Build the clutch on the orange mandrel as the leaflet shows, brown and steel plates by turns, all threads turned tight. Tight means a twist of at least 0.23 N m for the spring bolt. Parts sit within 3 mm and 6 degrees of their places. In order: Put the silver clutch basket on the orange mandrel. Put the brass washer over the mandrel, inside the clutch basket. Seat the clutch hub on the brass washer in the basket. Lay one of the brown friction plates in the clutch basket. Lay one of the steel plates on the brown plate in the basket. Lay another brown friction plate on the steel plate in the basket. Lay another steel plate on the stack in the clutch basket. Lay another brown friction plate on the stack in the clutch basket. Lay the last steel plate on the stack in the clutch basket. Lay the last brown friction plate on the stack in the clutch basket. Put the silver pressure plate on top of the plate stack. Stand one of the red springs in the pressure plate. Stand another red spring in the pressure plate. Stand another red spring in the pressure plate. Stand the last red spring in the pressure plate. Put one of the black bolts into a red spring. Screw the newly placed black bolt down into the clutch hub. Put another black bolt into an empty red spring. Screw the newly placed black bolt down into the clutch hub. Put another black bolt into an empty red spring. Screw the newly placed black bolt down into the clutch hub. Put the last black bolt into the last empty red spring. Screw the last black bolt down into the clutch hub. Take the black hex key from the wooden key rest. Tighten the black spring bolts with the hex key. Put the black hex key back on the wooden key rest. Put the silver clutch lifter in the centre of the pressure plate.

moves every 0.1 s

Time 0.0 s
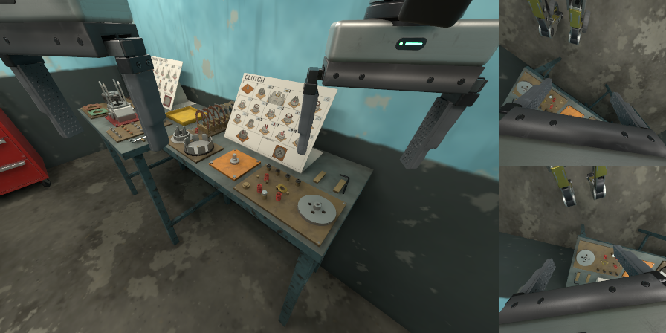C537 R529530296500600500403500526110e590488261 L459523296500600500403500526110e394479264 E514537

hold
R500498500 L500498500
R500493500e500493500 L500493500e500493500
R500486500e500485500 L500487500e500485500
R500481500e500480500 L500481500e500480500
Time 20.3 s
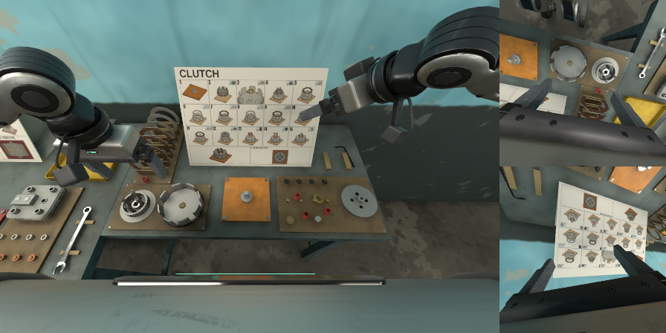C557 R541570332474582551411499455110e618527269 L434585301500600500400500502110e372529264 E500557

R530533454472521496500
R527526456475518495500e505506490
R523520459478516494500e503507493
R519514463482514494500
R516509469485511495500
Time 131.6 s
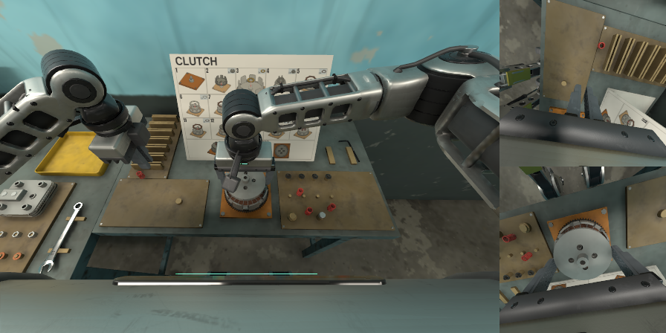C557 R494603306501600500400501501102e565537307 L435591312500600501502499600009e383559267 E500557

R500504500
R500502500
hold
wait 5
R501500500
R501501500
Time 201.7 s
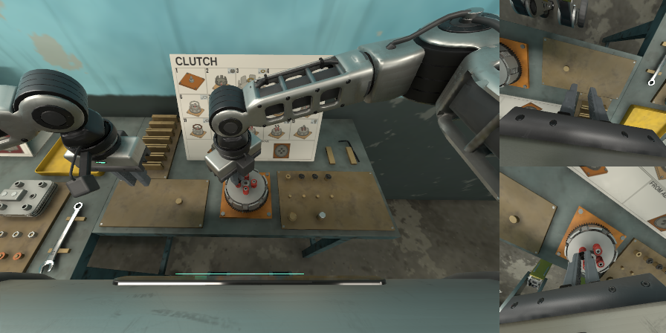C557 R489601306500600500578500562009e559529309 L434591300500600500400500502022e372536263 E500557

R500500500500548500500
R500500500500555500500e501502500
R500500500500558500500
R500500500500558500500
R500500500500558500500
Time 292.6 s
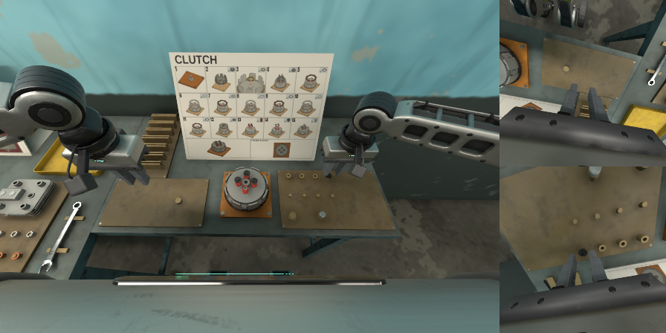C557 R556613317500600500400500502024e612544274 L434590300500600500400500502022e372536263 E500557

R500511500
R501507500
hold
R500501500
R500500500500500500476
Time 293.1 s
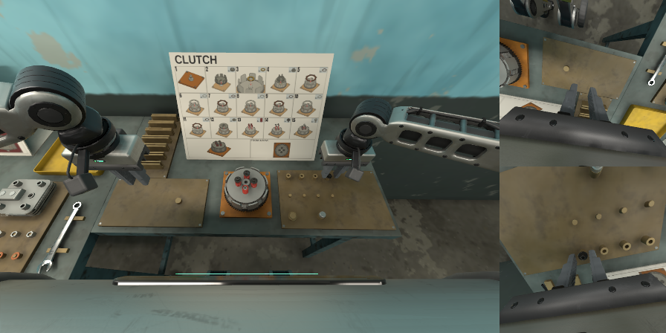C557 R556615318500600500400500502024e612546274 L434590300500600500400500502022e372536263 E500557

hold
R500500500
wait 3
R500496500
R500492500500497500500
R500487500500482500500e502490502
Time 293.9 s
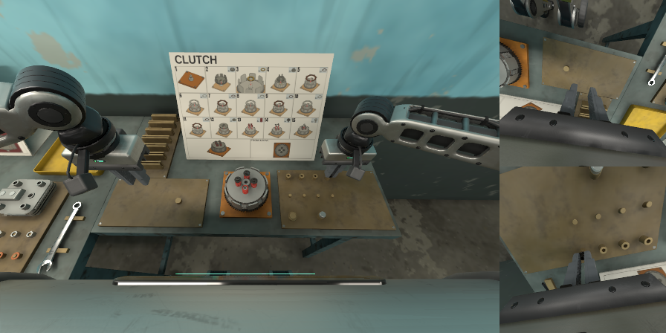C557 R556614318500600500400500500008e612545274 L434590300500600500400500502022e372536263 E500557

R499483500500465500500
R494481499500454500500
R489483497500447500500
R481486495500444500500
R474489493500444500500
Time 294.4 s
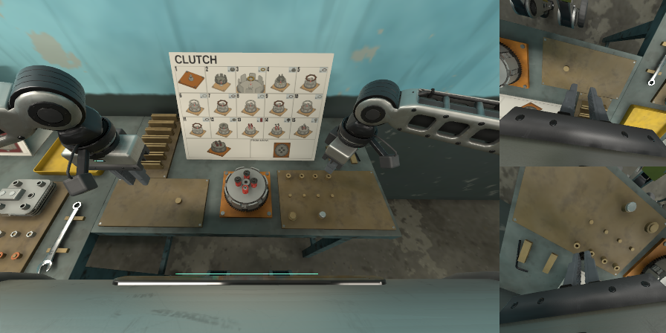C557 R551605316500600500436500423008e611541277 L434590300500600500400500502022e372536263 E500557

R470491491499444500500e486497519
R469491491499444500500e484495521
R469491492500444500500e483496520
R469491492500444500500e481497520
R469492491500445500500e479497520
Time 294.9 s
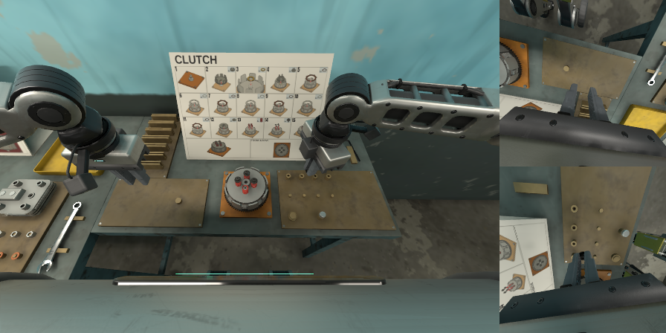C557 R534600312500600500536500407008e602539289 L434590300500600500400500502022e372536263 E500557

R469493491500445501500e478496519
R469493491500444501500
R468492492500444500500
R468492491500444500500
R469492491500444500500
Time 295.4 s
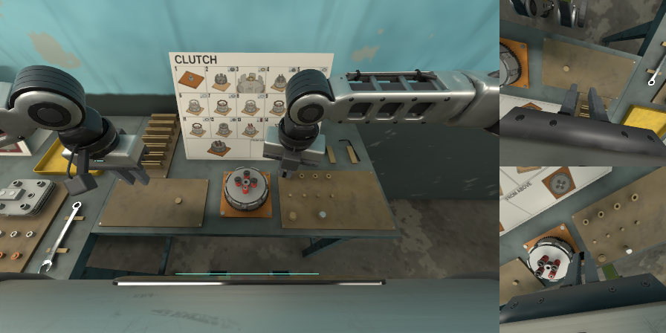C557 R517595307500600500599500487008e588537299 L434590300500600500400500502022e372536263 E500557

R469493492500444500500
R469493492500444501500
R469495491499444501500
R470498492500445500500e469492511
R475503494500450500500
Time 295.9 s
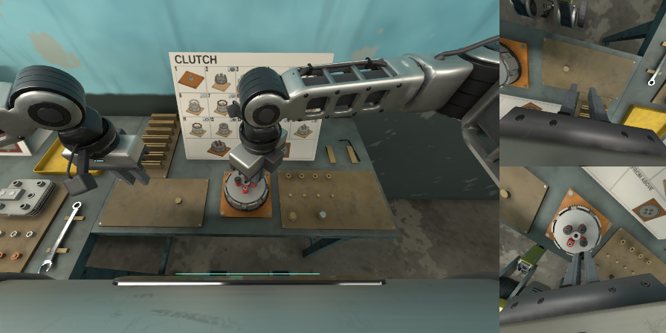C557 R500592302500600500559500580008e571533307 L434590300499600500400499502022e372536263 E500557

R481507495500458500500
R489508497500476501500
R496507499500492501500
R499505500
R500504500
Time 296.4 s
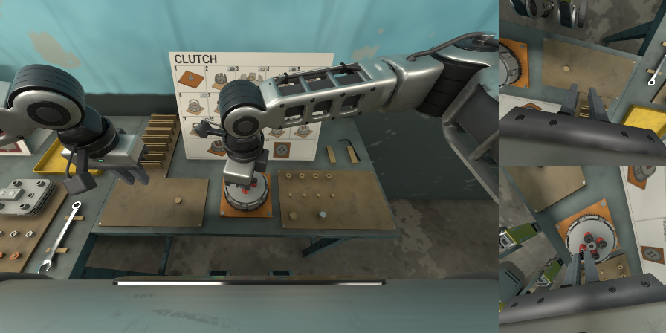C557 R494596301500600500523500597008e566534308 L434590300500600500400500502022e372536263 E500557

hold
hold
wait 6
R499500500
hold
hold
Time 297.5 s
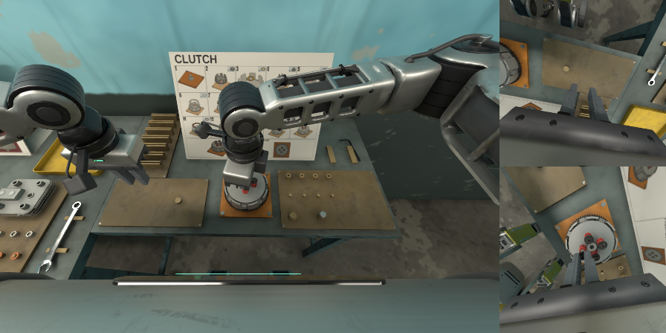C557 R494596301500600500523500597008e566534308 L434590300500600500400500502022e372536263 E500557

hold
R500501500
R500503500
R500505500
R500506500
R500505500
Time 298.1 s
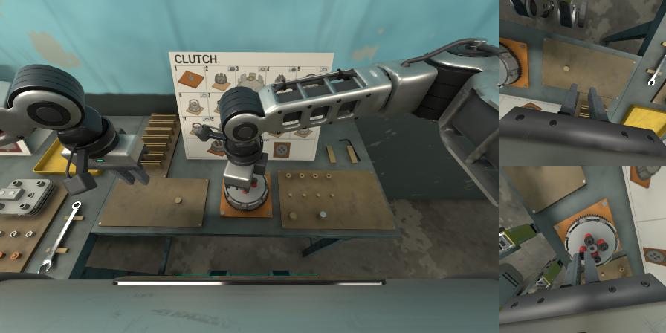C557 R494599301500600500523500597008e566535308 L434590300500600500400500502022e372536263 E500557

R500504500
hold
hold
hold
R500500500500517500500
R500500500500535500500
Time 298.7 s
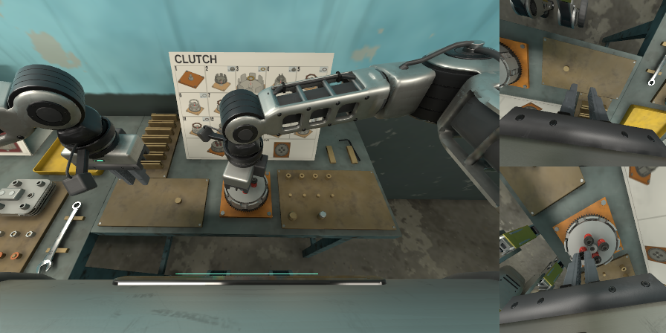C557 R494599301500600500533500594008e566536307 L434590300500600500400500502022e372536263 E500557

R500500500500546500500
R500500500500551500500
R500500500500554499500
R500500500500554499500
R500500500500554500500
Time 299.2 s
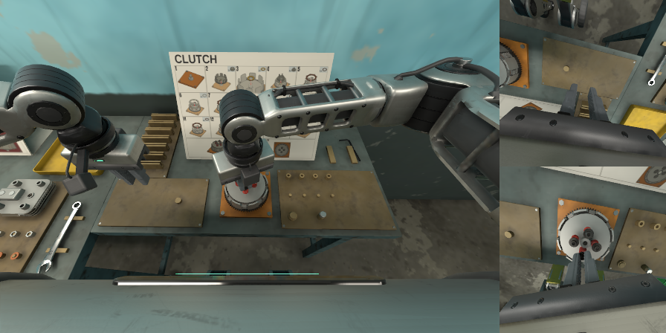C557 R494599301500600500596500527008e566541306 L434590300500600500400500502022e372536263 E500557

R500500500500555500500
R500500500500555500500e500507498
R499500500500554500500
R500500500500554500500
R500500500500555500500
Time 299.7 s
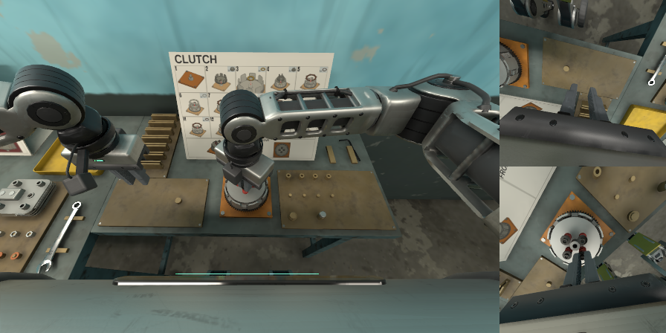C557 R494599301500600500572500431008e566546305 L434590300500600500400500502022e372536263 E500557

R500500500500555500500
R500500500500554500500
R500500500500554500500
R500500500500555500500
R500500500500555500500
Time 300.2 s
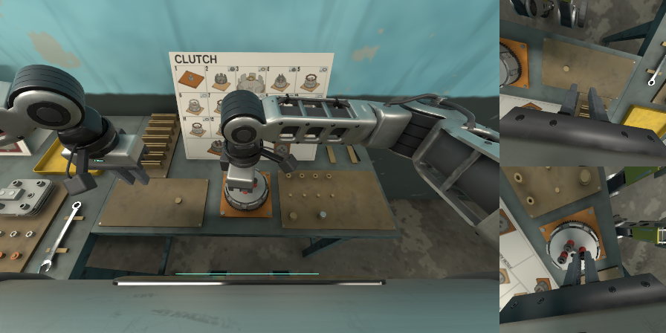C557 R494599301500600500477500403008e566553302 L434590300500600500400500502022e372536263 E500557

R500500500500554500500e498509496
R500500500500554500500e499499500
R500500500500555500500
R500500500500555500500e500498501
R500500500500554500500e500498501
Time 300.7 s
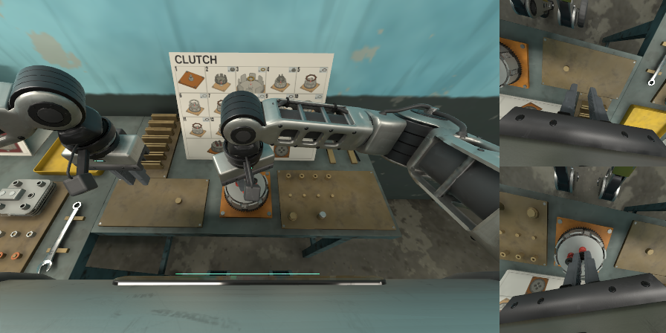C557 R494600301500600500404500471008e565555302 L434590300500600500400500502022e372536263 E500557

R500500500500554500500e500498501
R500500500500555500500e500499500
R500500500500555500500e499502499
R500500500500554500500e500499501
R500500500500549500500
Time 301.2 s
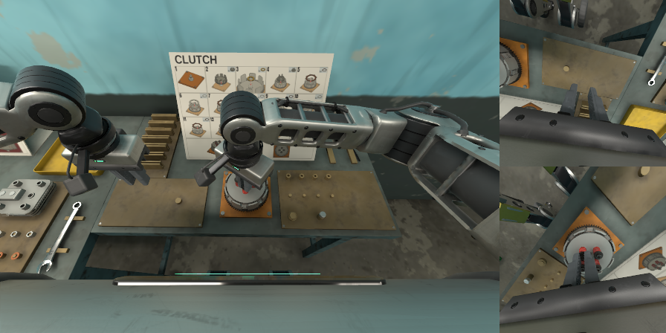C557 R494600301500600500426500567008e565555302 L434590300500600500400500502022e372536263 E500557

R500500500500541500510
R500500500500524500507
hold
R500500500500501500500
R500500500500497500500
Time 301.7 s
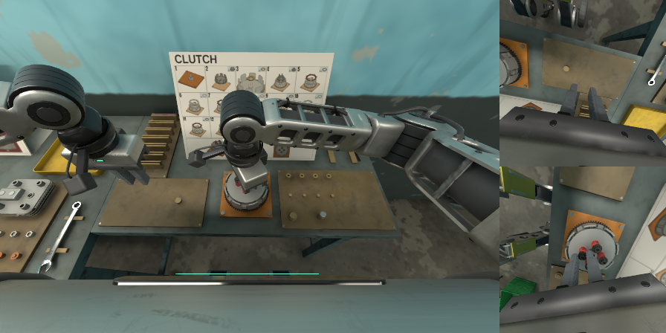C557 R494599301500600500457500590015e565557301 L434590300500600500400500502022e372536263 E500557

R500500500500481500500e501492503
R500500500500464500500
R500501500500452500500
R500500500500445500500
R500500500500442500500
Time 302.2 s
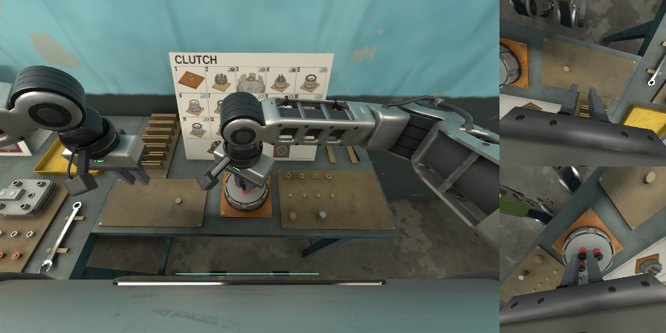C557 R494600301500600500409500542015e566553303 L434590300500600500400500502022e372536263 E500557

R500500500500441500500e501484506
R500500500500441500500
R500499500500442500500
R500500500499442500500
R500500500499442500500
